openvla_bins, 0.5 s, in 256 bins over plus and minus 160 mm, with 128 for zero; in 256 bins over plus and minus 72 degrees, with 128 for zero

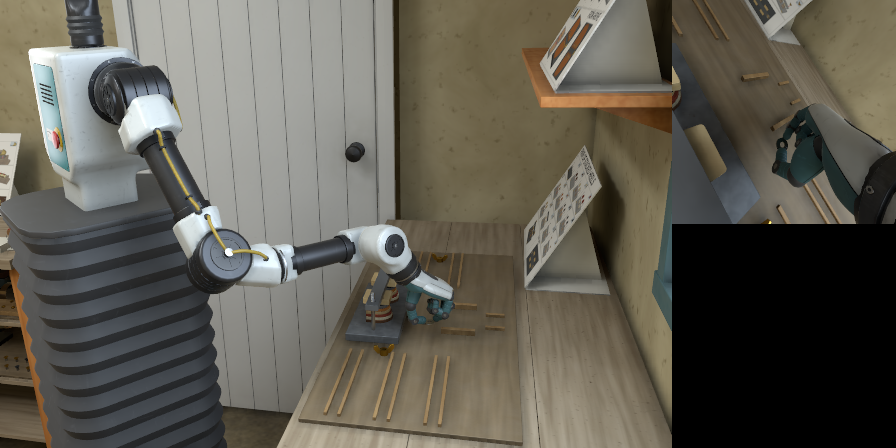R 193 206 1361, 4 95 32, 96 -13 26, 7, tips 18 31 107, 18 61 108, 7 45 63, -10 42 56, -22 42 51. Base. Camera 1486, -4 -95 -32

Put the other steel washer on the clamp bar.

87 70 111 128 128 128 0 128 128 128 128 128 128 128 128 128 128 128 128 128 128 128 128 128 128
